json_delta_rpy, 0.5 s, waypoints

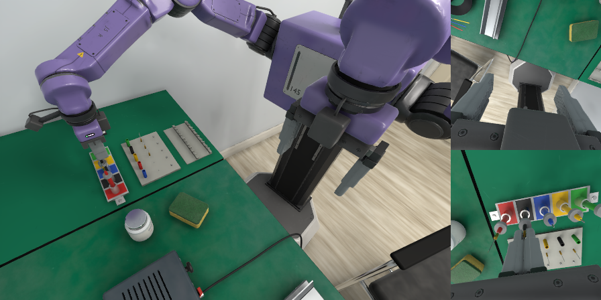R 631 -304 131, 0 0 -100, -17 -98 0, 5. L 431 137 340, 0 0 -100, 0 -100 0, 94. Base. Camera 692 182 600, -51 -44 -74, -71 70 7

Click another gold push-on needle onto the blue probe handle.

{"right": {"position": {"x": -3.5, "y": 0.8, "z": -6.2}, "grip": 0.17}, "left": {"position": {"x": -0.1, "y": 0.1, "z": -0.1}}, "base": {"forward": 0.1, "left": 0.0, "turn_left": 0.0}}
